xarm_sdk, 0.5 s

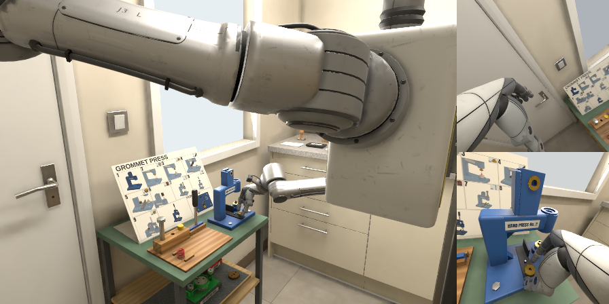R 601 -278 826, 24 32 -91, 80 -60 0, 18, tips 15 26 134, 16 76 135, 7 46 80, -11 43 71. L 617 236 1448, 0 0 -100, -100 0 0, 104, tips 9 10 133, 25 -112 135, 6 -113 135, -11 -113 131. Camera -46 585 1342, 62 -75 -24, -77 -63 -1
right.set_servo_cartesian([600.6, -277.5, 826.3, -180.0, -23.9, 53.1])
right.set_gripper_position(151)
right.move_thumb(14.6, 26.3, 133.8)
right.move_index(16.4, 75.5, 135.2)
right.move_middle(6.7, 46.4, 79.9)
right.move_ring(-10.8, 43.4, 71.1)
left.set_servo_cartesian([616.9, 236.1, 1448.1, 179.9, 0.0, -90.0])
left.set_gripper_position(850)
left.move_thumb(8.8, 9.9, 133.1)
left.move_index(24.9, -112.5, 134.8)
left.move_middle(6.5, -112.5, 135.3)
left.move_ring(-11.4, -113.3, 131.3)

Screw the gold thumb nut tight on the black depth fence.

right.set_servo_cartesian([601.0, -277.5, 826.9, -179.9, -24.1, 53.6])
right.set_gripper_position(108)
right.move_thumb(15.6, 29.3, 133.8)
right.move_index(16.5, 70.6, 135.2)
right.move_middle(6.6, 46.6, 80.2)
right.move_ring(-10.9, 44.0, 70.7)
left.set_servo_cartesian([616.8, 236.6, 1447.9, 179.9, 0.0, -90.0])
